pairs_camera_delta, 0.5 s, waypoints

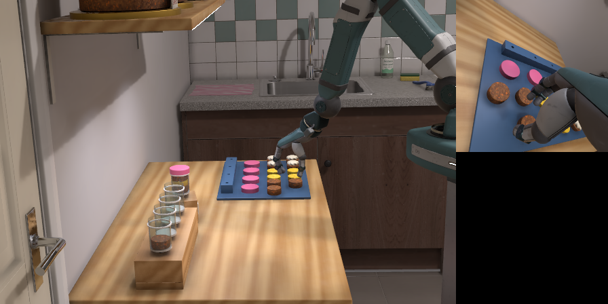R 182 56 1976, 3 97 26, -79 -14 60, 49, tips 15 15 124, 21 79 126, 4 78 125. Base. Camera 643, -3 -96 -26

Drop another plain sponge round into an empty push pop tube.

position x=+16 y=+6 z=+29 rotation rx=+0.6 ry=+3.0 rz=+0.3 grip=+1 thumb thumb_x=+0 thumb_y=+0 thumb_z=+0 index index_x=+0 index_y=+0 index_z=+0 middle middle_x=+0 middle_y=+0 middle_z=+0 | base forward=+0 left=+0 turn_left=+0.0
